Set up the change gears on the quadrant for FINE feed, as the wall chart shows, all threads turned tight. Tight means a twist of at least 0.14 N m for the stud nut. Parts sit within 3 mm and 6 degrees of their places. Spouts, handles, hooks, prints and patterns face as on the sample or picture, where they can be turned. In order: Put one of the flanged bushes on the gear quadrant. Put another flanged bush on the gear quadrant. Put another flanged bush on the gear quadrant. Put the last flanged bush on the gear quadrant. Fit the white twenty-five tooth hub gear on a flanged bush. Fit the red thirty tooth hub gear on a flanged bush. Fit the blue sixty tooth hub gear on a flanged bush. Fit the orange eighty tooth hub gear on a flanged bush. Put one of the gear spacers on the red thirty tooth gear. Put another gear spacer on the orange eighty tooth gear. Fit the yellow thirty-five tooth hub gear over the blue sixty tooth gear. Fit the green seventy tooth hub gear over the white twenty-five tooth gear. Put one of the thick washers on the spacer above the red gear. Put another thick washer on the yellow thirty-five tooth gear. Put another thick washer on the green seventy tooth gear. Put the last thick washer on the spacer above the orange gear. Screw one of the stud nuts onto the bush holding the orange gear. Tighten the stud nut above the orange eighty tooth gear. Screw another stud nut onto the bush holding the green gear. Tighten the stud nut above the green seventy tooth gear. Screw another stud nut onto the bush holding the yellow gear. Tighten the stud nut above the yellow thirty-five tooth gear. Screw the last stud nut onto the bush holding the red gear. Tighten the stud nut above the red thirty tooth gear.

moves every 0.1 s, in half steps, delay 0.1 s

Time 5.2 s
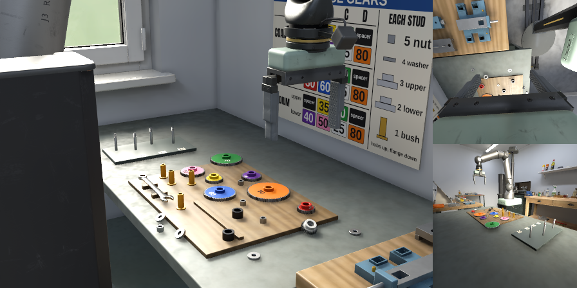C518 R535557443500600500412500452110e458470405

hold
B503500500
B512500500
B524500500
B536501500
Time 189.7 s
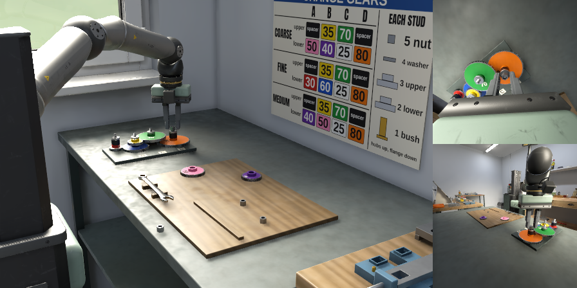C518 R468609625500600500599500490021e426532547

R501500502500496500500
R501500502500478500500
R500500500500454500500
R500500500500426500500
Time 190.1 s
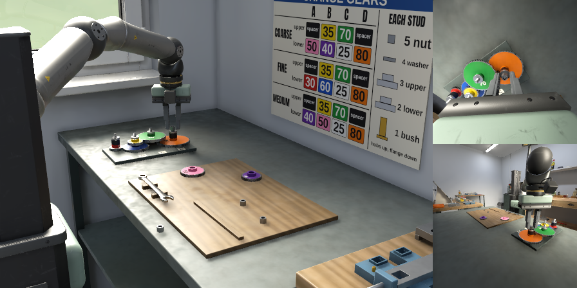C518 R468609625500600500600500508021e427532547

R500500500500406500500
R500500500500398500500
R500500500500394500500
R500500500500394500500
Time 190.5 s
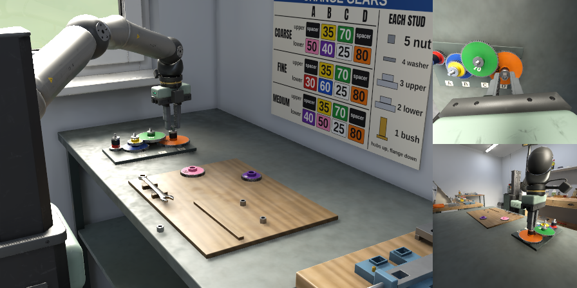C518 R468609625500600500567500574021e429531546

R500500500500396500500
R500498500500396500500
R500500500500394500500
R502500499500396500500
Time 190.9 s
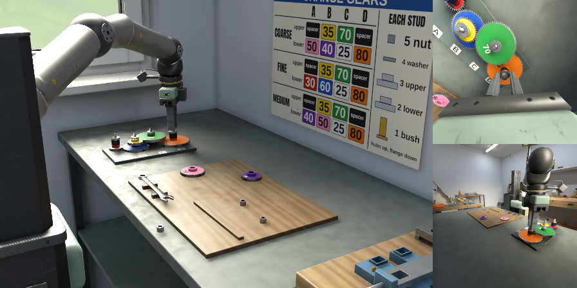C518 R468609625500600500493500600021e432530544

R500500500500396500500
R500500500498396501500
R500500500498396501500
R500502500500394500500
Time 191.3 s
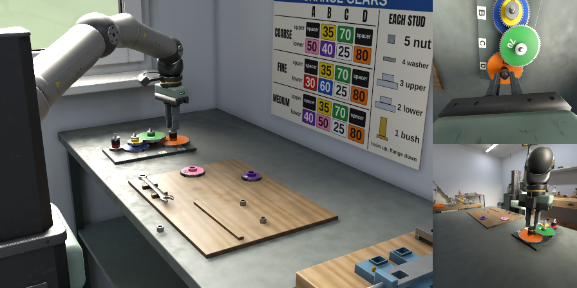C518 R468609625500600500423500564021e435530543

R500500500501394502500
R500500500500396500500
R500500500500396500500e520500491
R497498499500396500500
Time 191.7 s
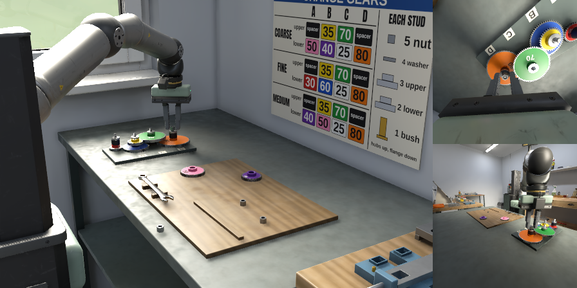C518 R468609625500600500401500489021e439530542

R502500499500396500500
R500502500500394500500
R500502500500394500500
R500500500500396500500
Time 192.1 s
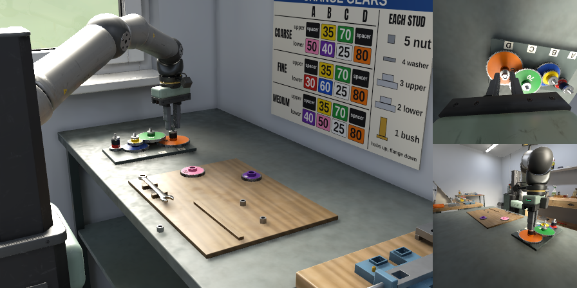C518 R468609625500600500440500420021e442530541

R500500500500396500500
R502500499500396500500
R500500500500398500500
R500500500500418500500
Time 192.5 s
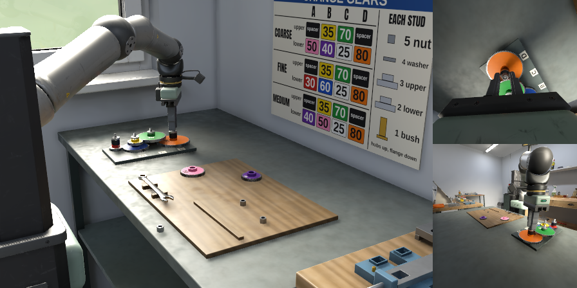C518 R468609625500600500514500401021e445531540

R500500500500442500500
R498500501500468500500
hold
R500500500
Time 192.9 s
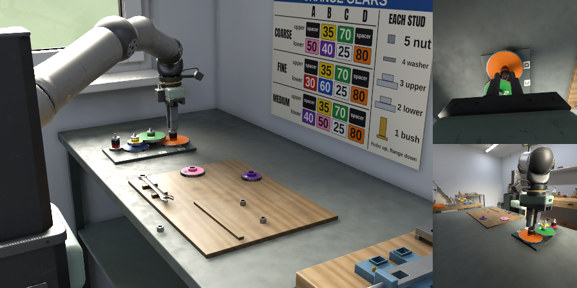C518 R468609625500600500541500409021e445532539

hold
R500500500500500500479
hold
hold
hold
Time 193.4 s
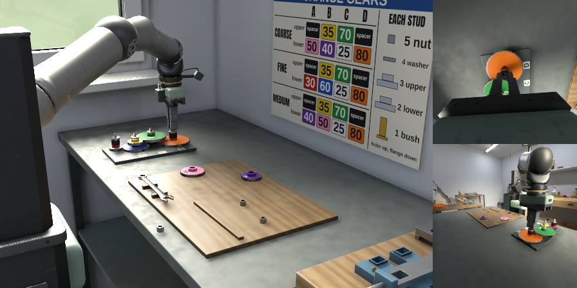C518 R468609625500600500541500409012e445532539

R500500500500504500500
R500500500500522500500
R500500500500546500500
R500500500500574500500
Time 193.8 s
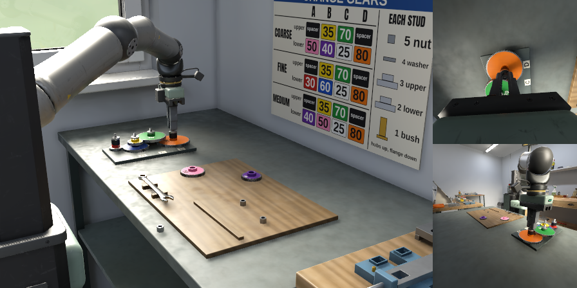C518 R468609625500600500530500404012e445531540

R500500500500594500500
R500500500500602500500
R500500500500604500500
R500500500500606500500
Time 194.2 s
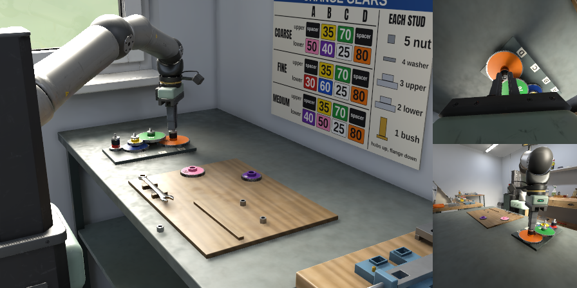C518 R468609625500600500460500408012e442530541

R500500500500606500500
R500500500500604500500
R500500500500604500500
R500500500500606500500
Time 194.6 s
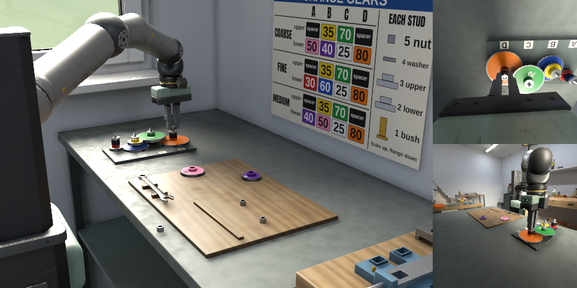C518 R468609625500600500406500466012e439530542

R500500500500606500500
R500500500500604500500
R500500500500604500500e493502505
R500500500500604500500
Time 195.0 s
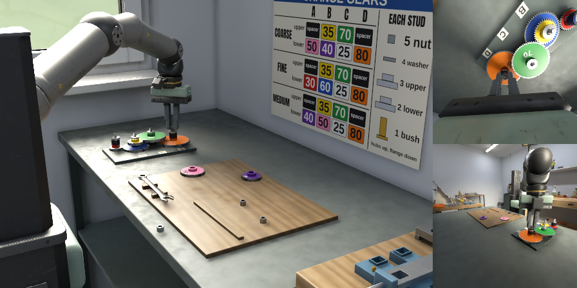C518 R468609625500600500410500544012e436530543

R500500500500604500500
R500500500500604500500
R500500500500606500500
R500500500500606500500
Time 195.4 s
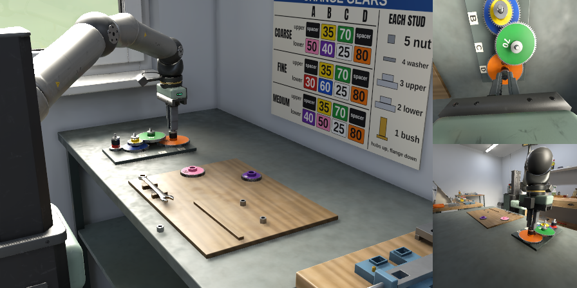C518 R468609625500600500470500595012e433530544

R500500500500604500500
R500500500500604500500
R500500500500606500500
R500500500498604501500
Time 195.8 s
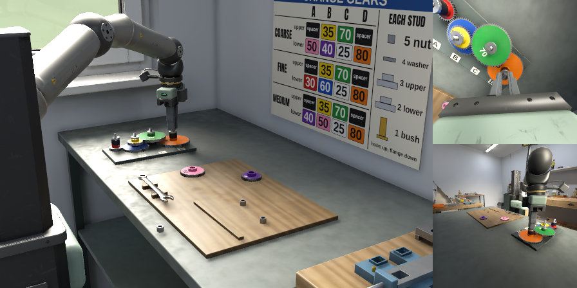C518 R468609625500600500548500588012e430530545

R500500500498604501500
R500500500500604500500
R500500500499602498500
R500500500499584498500
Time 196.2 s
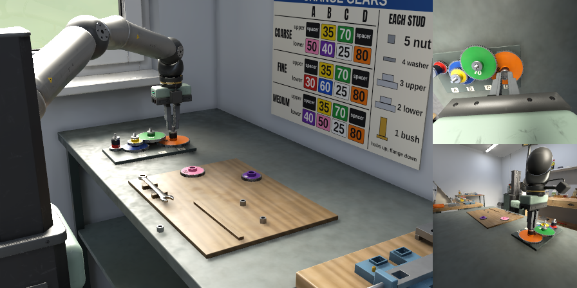C518 R468609625500600500596500527012e427532546

R500500500500558500510
R500500500500530500509
hold
hold
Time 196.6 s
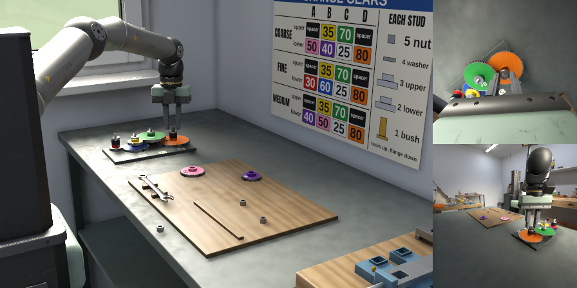C518 R468609625500600500599500490021e426532547

R500500500500496500500
R500500500500478500500
R500500500500454500500
R500500500500426500500
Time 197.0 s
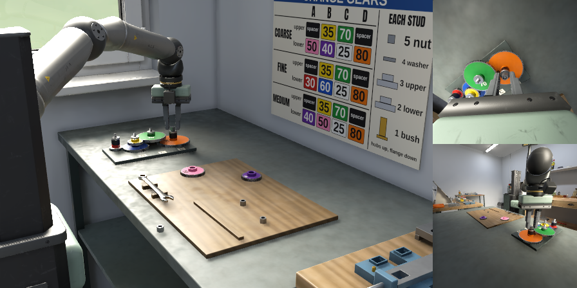C518 R468609625500600500600500502021e427532547

R500500500500406500500
R502500499500398500500
R500500500500396500500
R500500500500394500500
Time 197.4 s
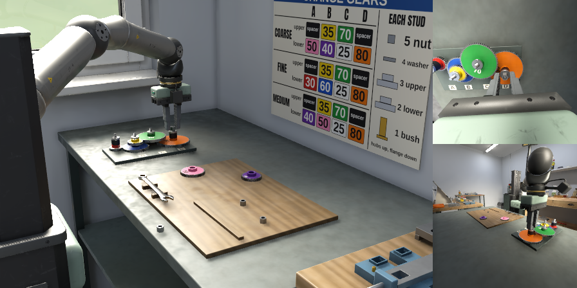C518 R468609625500600500574500567021e429531546

R500500500500396500500
R500500500501396502500
R500500500501394502500
R502500499500396500500
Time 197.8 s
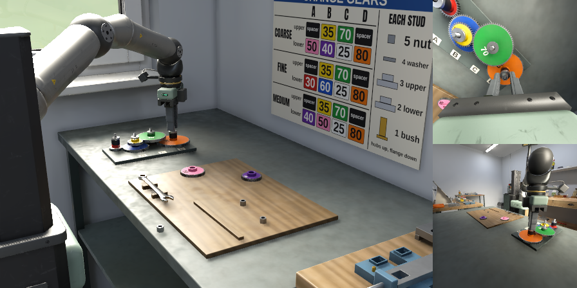C518 R468609625500600500503500600021e432530544

R500500500500396500500
R500500500500394500500
R500500500500394500500
R500500500500396500500
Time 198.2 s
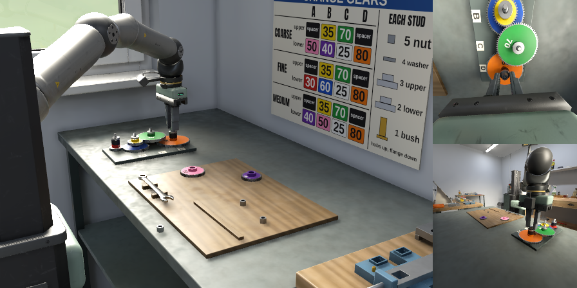C518 R468609625500600500430500571021e435530543

R500500500500396500500
R500500500500396500500
R500500500500396500500
R500500500500396500500
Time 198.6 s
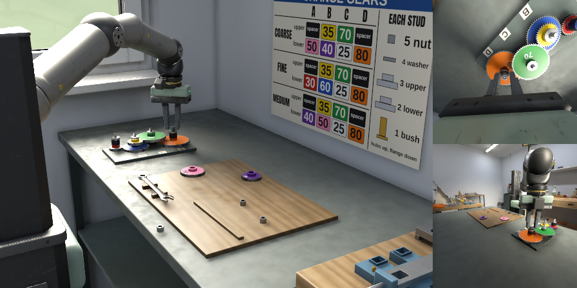C518 R468609625500600500400500499021e438530542

R500500500500394500500
R500500500500394500500
R500500500500396500500e521504493
R500500500500396500500
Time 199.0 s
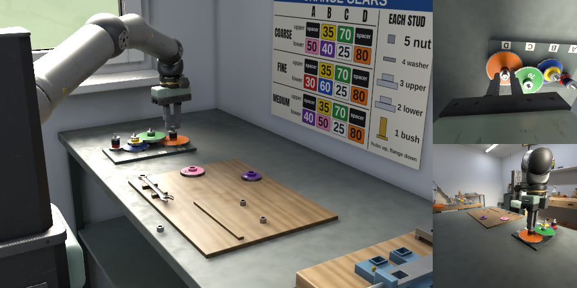C518 R468609625500600500432500427021e442530541

R500500500500396500500
R500500500500396500500
R500500500500398500500
R500500500500418500500
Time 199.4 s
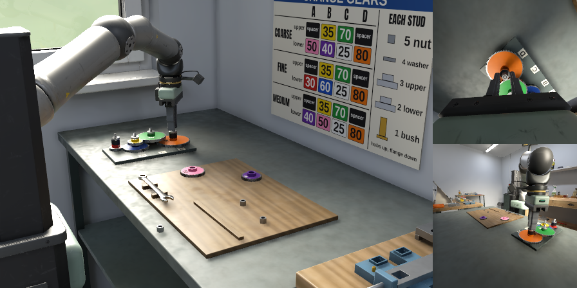C518 R468609625500600500505500400021e445531540

R500500500500442500500
R500502500500468500500
hold
hold
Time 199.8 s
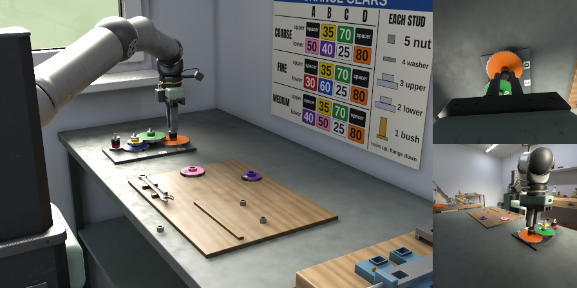C518 R468609625500600500541500409021e446532539

hold
R500500500500500500479
hold
hold
hold
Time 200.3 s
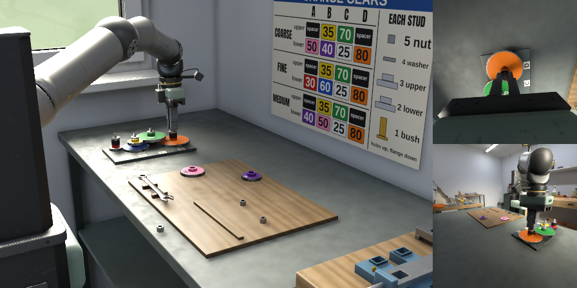C518 R468609625500600500541500409012e446532539

R500500500500512500500
R500500500500534500500
R500500500500560500500
R500500500500586500500
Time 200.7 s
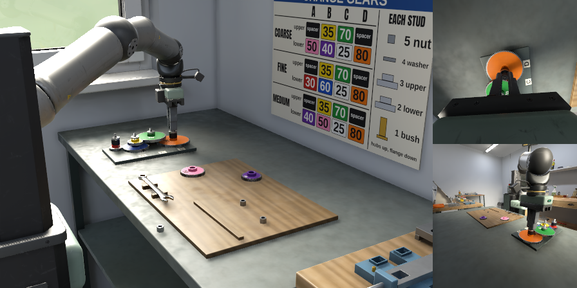C518 R468609625500600500524500403012e445531540

R500500500500600500500
R500500500500604500500
R500500500500604500500
R500500500498604501500
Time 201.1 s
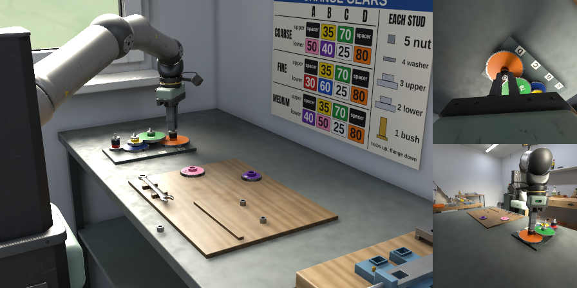C518 R468609625500600500450500413012e442530540

R500500500498604501500
R500500500500604500500
R500500500500606500500
R500500500500606500500
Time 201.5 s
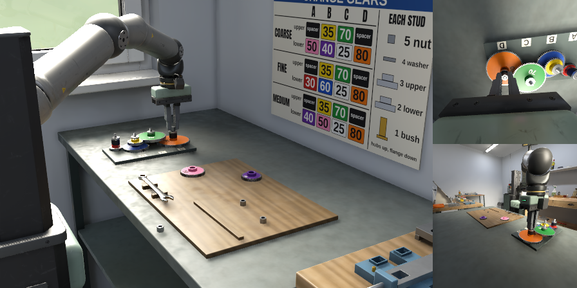C518 R468609625500600500403500475012e439530542

R500500500500604500500
R500500500500604500500
R500500500498604501500
R500500500498606501500
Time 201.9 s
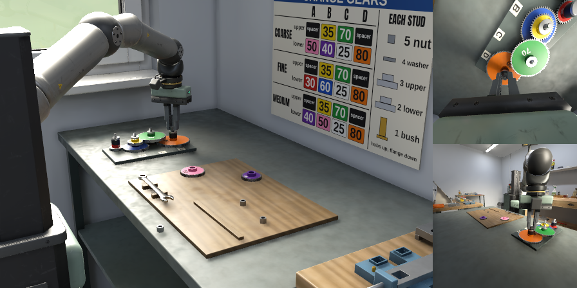C518 R468609625500600500415500553012e435530543

R500500500499606498500
R500500500499604498500
R500500500500604500500
R500500500500604500500
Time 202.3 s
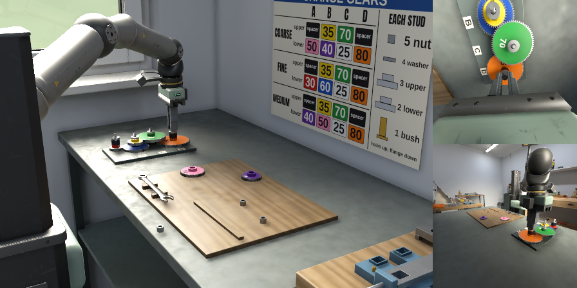C518 R468609625500600500479500598012e432531544

R500500500500604500500e493500503
R500500500499606498500
R500500500499606498500
R500500500500604500500
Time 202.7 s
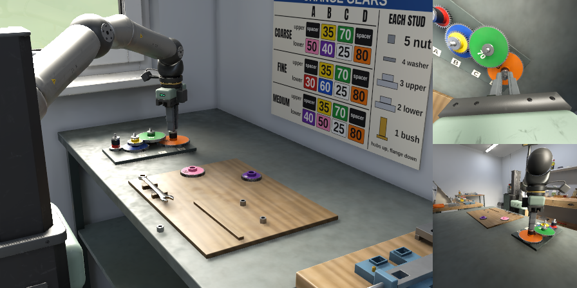C518 R468609625500600500556500583012e430531545

R500500500500604500500
R500500500500604500500
R500500500499594498500
R500500500499572498500
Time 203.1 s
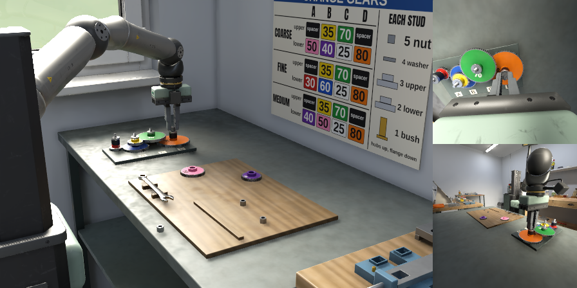C518 R468610625500600500598500518012e427532547

R500498500500544500510
R500498500500518500509
hold
hold
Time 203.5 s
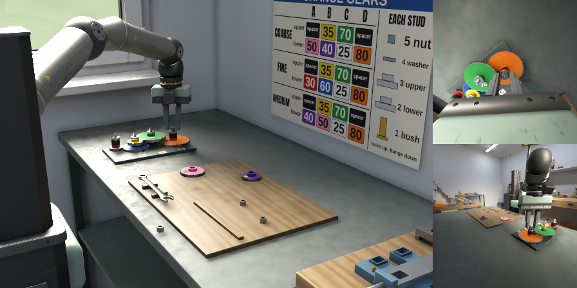C518 R468609625500600500599500490021e426532547

R500502500500488500500
R500502500500466500500
R500500500500440500500
R500498500500416500500
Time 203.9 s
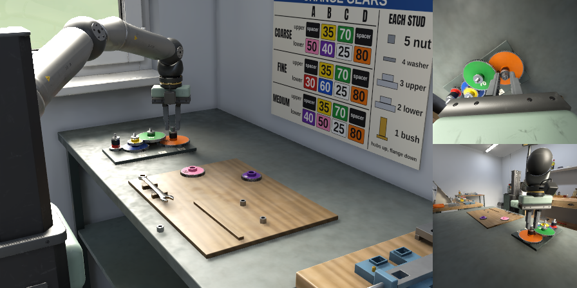C518 R468610625500600500600500508021e427532546

R500500500500400500500
R501500502500396500500
R500500500500396500500
R500500500501396502500
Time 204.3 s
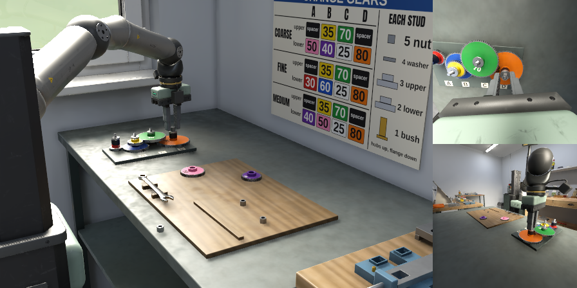C518 R468609625500600500567500574021e430531545

R500500500501394502500
R500500500500394500500
R500500500500394500500
R500500500500396500500
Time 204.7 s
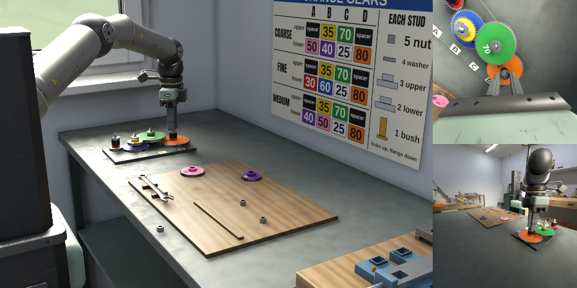C518 R468609625500600500492500600021e433530544

R500500500500396500500
R500500500500396500500
R500500500500396500500
R500500500500396500500
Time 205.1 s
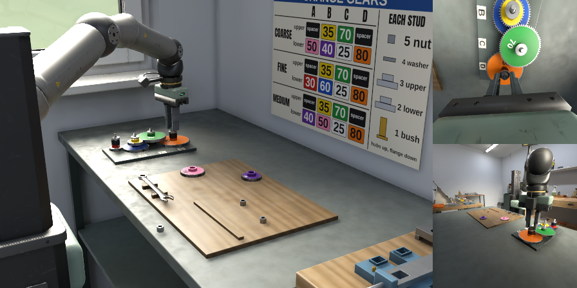C518 R468609625500600500423500564021e436530543

R500500500500394500500
R500502500498394501500
R500500500498396501500
R500500500500396500500
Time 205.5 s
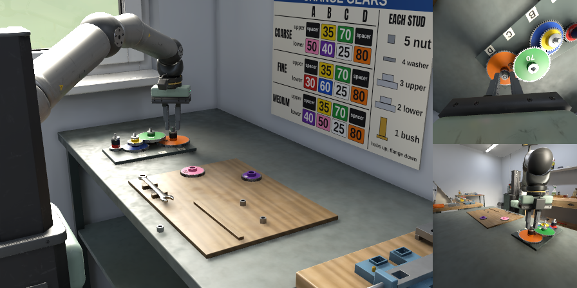C518 R468610625500600500401500489021e439531542

R500498500501396502500
R500500500501396502500
R500502500500394500500e518504492
R499500498500394500500
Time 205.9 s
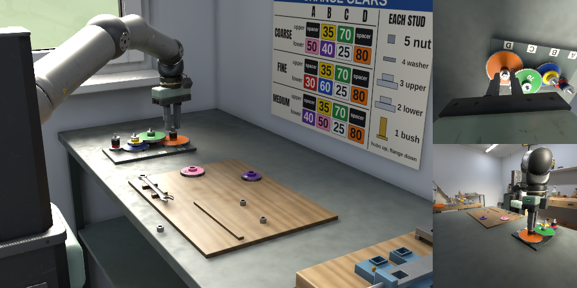C518 R468610625500600500439500421021e442531541

R500500500500396500500
R500500500500396500500
R498500501500406500500
R500500500501428502500
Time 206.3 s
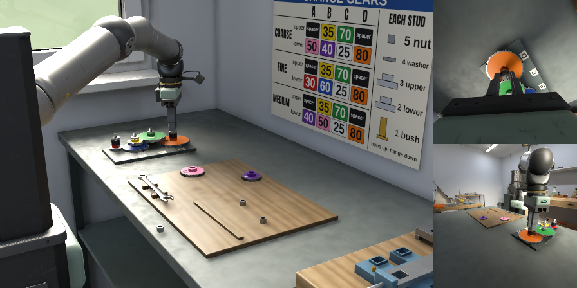C518 R468609625500600500514500401021e445532540

R500500500501456502500
R500500500500482500500
hold
hold
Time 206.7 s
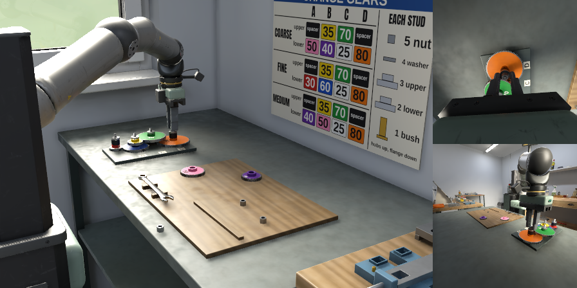C518 R468609625500600500541500409021e446532539

hold
R500500500500500500479
hold
hold
hold
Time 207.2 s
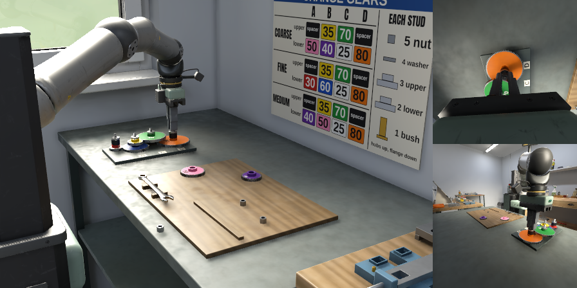C518 R468609625500600500541500409012e446532539

R500500500500512500500
R500500500500534500500
R500500500500562500500
R500500500500588500500
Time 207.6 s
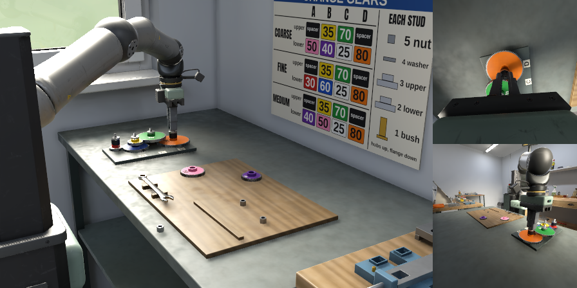C518 R468609625500600500524500403012e445532540

R500500500499602498500
R500500500499606498500
R500500500500608500500
R500500500500608500500
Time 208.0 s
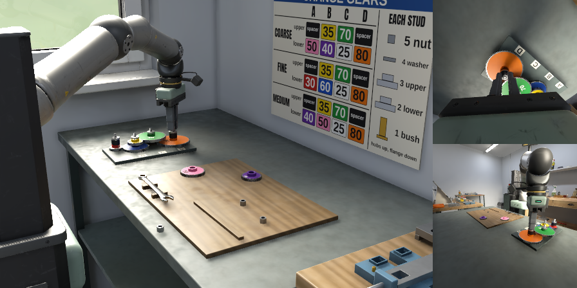C518 R468609625500600500449500414012e442531541

R500500500499608498500
R500500500499606498500
R500500500500606500500
R500500500500608500500
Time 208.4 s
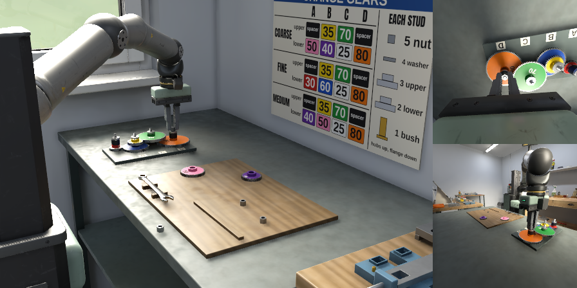C518 R468609625500600500402500479012e438530542

R500500500500608500500
R500500500500606500500
R500500500500606500500
R500500500500608500500e493500503
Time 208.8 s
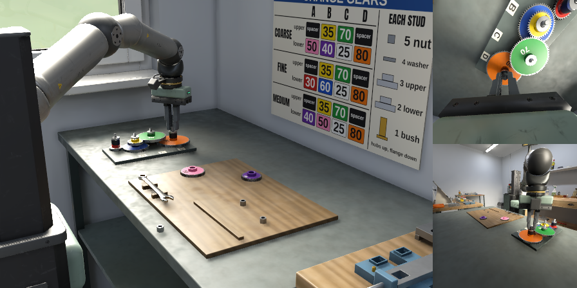C518 R468610625500600500418500558012e435530543

R500500500500608500500
R500500500500608500500
R500500500500600500500
R498500501500586500500
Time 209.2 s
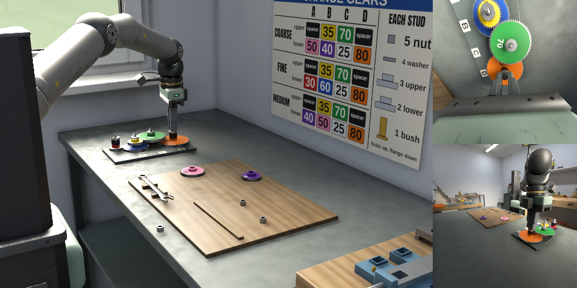C518 R468610625500600501487499599012e433530544

R500500500498572501500
R500500500498562501500
R500500500500554500500
R498500501500544500500
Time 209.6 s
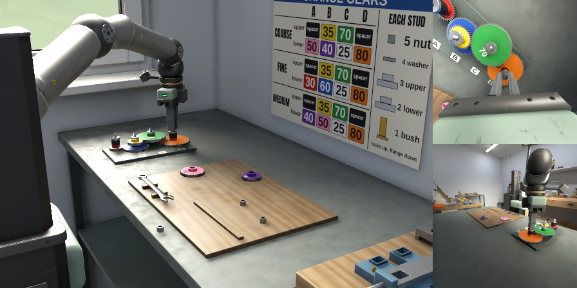C518 R468610625500600500538500592012e431531545

R500500500499534498500
R500500500500528500500
R500500500500518500500
R500500500500508500500
